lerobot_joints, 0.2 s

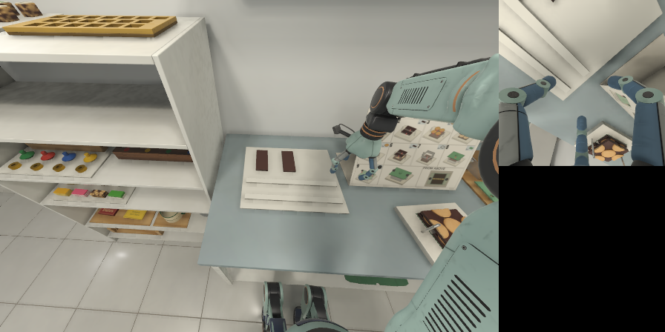R joints 12 12 95 3 62 60, 457 -99 948, -1 0 -100, 28 -96 0, 88, tips 0 -52 147, 45 26 146, -45 26 147. Torso joints 154. Base. Camera 59 216 1400, 64 5 -76, 8 -100 0
{"j1.pos": 12.5, "j2.pos": 12.3, "j3.pos": 94.7, "j4.pos": 2.6, "j5.pos": 62.4, "j6.pos": 60.2, "grip.pos": 62, "thumb_x.pos": 0.0, "thumb_y.pos": -52.1, "thumb_z.pos": 146.7, "index_x.pos": 45.1, "index_y.pos": 26.1, "index_z.pos": 146.5, "middle_x.pos": -45.2, "middle_y.pos": 25.9, "middle_z.pos": 146.9, "t1.pos": 153.8, "forward.pos": 0.0, "left.pos": 0.0, "turn_left.pos": 0.0}

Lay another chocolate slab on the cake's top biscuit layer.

{"j1.pos": 5.8, "j2.pos": 16.3, "j3.pos": 88.1, "j4.pos": 1.9, "j5.pos": 64.3, "j6.pos": 71.4, "grip.pos": 62, "thumb_x.pos": 0.0, "thumb_y.pos": -52.1, "thumb_z.pos": 146.6, "index_x.pos": 45.4, "index_y.pos": 26.4, "index_z.pos": 146.5, "middle_x.pos": -45.5, "middle_y.pos": 26.0, "middle_z.pos": 146.9, "t1.pos": 153.8, "forward.pos": 0.0, "left.pos": -0.1, "turn_left.pos": 0.0}
